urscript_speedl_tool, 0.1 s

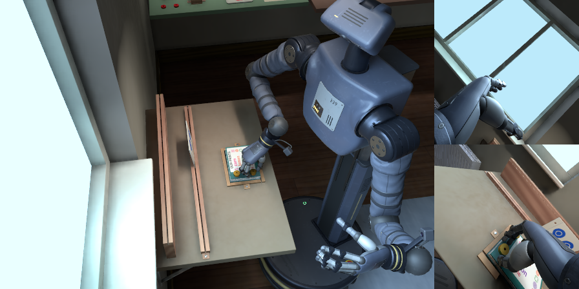R 119 1268 964, -1 100 1, -89 0 -45, 32, tips 15 23 125, 24 71 126, 6 70 125, -10 41 63, -22 39 57. L 262 869 462, -81 -13 58, 54 26 80, 96, tips 15 12 123, 21 -106 124, 4 -106 125, -13 -107 122, -28 -104 102. Camera 1313, -1 75 66, 100 2 0

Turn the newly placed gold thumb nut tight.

speedl(in_tool([0.008, -0.002, 0.002, 0.03, 0.01, -2.07]), a=5) # right
rq_move(169) # right
set_thumb([0.000, 0.000, 0.000]) # right
set_index([0.000, 0.000, 0.000]) # right
set_middle([0.000, 0.000, 0.000]) # right
set_ring([0.000, 0.000, 0.012]) # right
set_little([-0.001, -0.001, 0.014]) # right
speedl(in_tool([0.000, 0.000, 0.001, 0.00, 0.00, 0.00]), a=5) # left
rq_move(0) # left
set_thumb([0.000, 0.000, 0.000]) # left
set_index([0.000, 0.000, 0.000]) # left
set_middle([0.000, 0.000, 0.000]) # left
set_ring([0.000, 0.000, 0.000]) # left
set_little([0.000, 0.000, 0.000]) # left
